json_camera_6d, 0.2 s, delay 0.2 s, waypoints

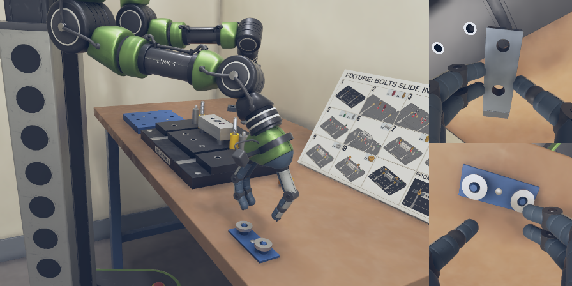R 88 116 711, -6 94 34, -76 -26 60, 46, tips 0 -32 145, 12 31 147, -12 31 147. L 96 -121 1246, -5 94 33, 10 -33 94, 26, tips 0 21 145, 12 -23 147, -12 -23 147. Base. Camera 413, 5 -94 -33
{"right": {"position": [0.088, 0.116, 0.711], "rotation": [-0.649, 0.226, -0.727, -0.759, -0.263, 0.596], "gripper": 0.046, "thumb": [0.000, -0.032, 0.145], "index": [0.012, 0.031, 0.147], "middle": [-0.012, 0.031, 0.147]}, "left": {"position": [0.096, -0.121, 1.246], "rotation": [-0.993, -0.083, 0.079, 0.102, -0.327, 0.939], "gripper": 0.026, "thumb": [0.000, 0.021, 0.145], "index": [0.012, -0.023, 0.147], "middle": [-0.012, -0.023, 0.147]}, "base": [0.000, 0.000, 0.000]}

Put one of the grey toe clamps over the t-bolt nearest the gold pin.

{"right": {"position": [0.090, 0.155, 0.678], "rotation": [-0.736, 0.183, -0.652, -0.675, -0.276, 0.684], "gripper": 0.046, "thumb": [0.000, -0.032, 0.145], "index": [0.012, 0.031, 0.147], "middle": [-0.012, 0.031, 0.147]}, "left": {"position": [0.047, -0.139, 1.229], "rotation": [-0.894, -0.194, 0.404, 0.445, -0.278, 0.851], "gripper": 0.012, "thumb": [0.000, 0.002, 0.138], "index": [0.012, -0.007, 0.142], "middle": [-0.012, -0.007, 0.142]}, "base": [0.000, 0.000, -0.001]}
